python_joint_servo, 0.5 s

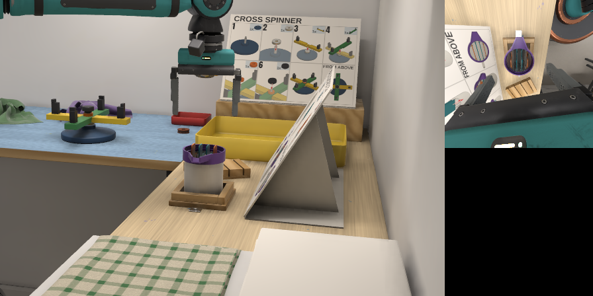R joints -15 -12 103 1 89 -72, 514 125 197, 0 2 -100, -100 5 0, 110. Camera 443 -1107 422, 9 97 -24, 100 -8 3
arm.servo_j([-0.260, -0.214, 1.792, 0.017, 1.554, -1.256])
arm.gripper.move(0.110)

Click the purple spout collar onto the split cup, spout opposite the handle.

arm.servo_j([-0.271, -0.210, 1.773, -0.009, 1.576, -1.245])
